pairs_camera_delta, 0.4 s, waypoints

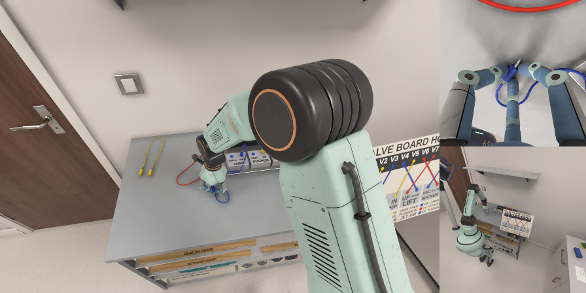R -22 160 734, 0 67 74, 94 -25 23, 18, tips 0 -16 147, 15 9 147, -14 8 147. Base. Camera 1523, 0 -68 -73

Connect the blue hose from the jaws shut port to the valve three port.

position x=+0 y=+3 z=+2 rotation rx=-0.1 ry=+0.1 rz=-0.1 grip=-18 thumb thumb_x=+0 thumb_y=+17 thumb_z=-10 index index_x=-21 index_y=-12 index_z=-14 middle middle_x=+19 middle_y=-12 middle_z=-12
